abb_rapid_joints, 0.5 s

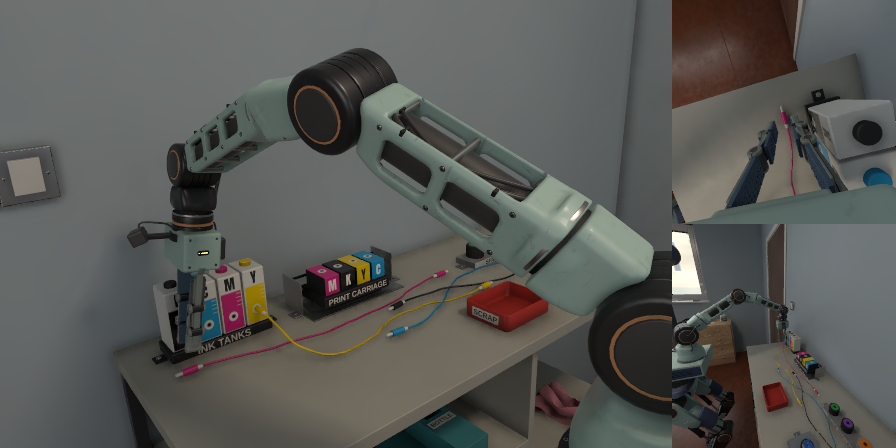R joints -22 54 -16 60 25 67 -87, 654 205 71, 0 17 -98, 100 -1 0, 25. Torso joints 337. Base. Camera -146 447 496, 79 -54 -30, -58 -81 -6
MoveAbsJ [-22.3,53.6,-16.4,60.4,25.0,66.7,-86.8], vmax, fine, tool0;
g_MoveTo 25.4;
Set_torso [336.8];
Set_base [0.0,0.0,0.0];

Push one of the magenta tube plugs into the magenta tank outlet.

MoveAbsJ [-22.4,54.0,-15.7,63.4,25.1,62.5,-88.2], vmax, fine, tool0;
g_MoveTo 20.4;
Set_base [0.2,0.0,0.0];
